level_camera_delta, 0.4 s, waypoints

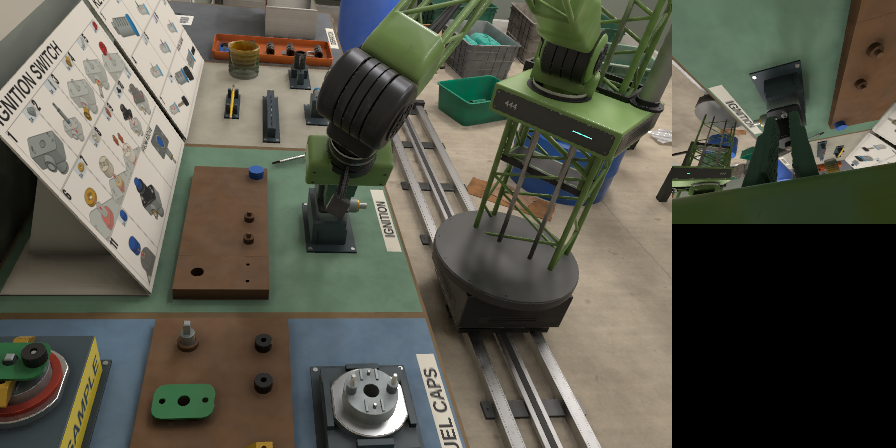R 50 475 700, -5 89 44, -99 0 -12, 15. Base. Camera 559, 6 59 80, 99 -11 0

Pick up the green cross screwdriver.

R501461496500500500500 B500500500
